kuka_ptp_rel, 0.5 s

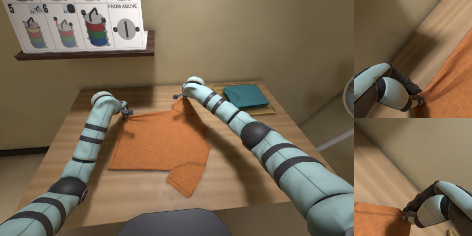R joints 65 21 -40 59 36 -67 63, 712 -107 829, 17 0 -99, 99 0 17, 0, tips 14 33 105, 18 41 105, 4 40 106. L joints 40 16 -7 87 39 -96 47, 612 201 812, -1 0 -100, -100 0 1, 0, tips 12 -31 105, 18 -42 105, 2 -41 105. Torso joints 216. Base. Head -5 42. Camera 159 -7 1333, 62 -7 -78, -9 -100 1

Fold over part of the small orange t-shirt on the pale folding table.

L: PTP_REL {A1 0.73, A2 0.10, A3 -0.01, A4 -1.20, A5 -0.06, A6 0.63, A7 -0.34}
L: SET_thumb({thumb_x -2.5, thumb_y 27.0, thumb_z 10.2})
L: SET_index({index_x 2.3, index_y -26.7, index_z 10.0})
L: SET_middle({middle_x -1.5, middle_y -24.3, middle_z 7.1})
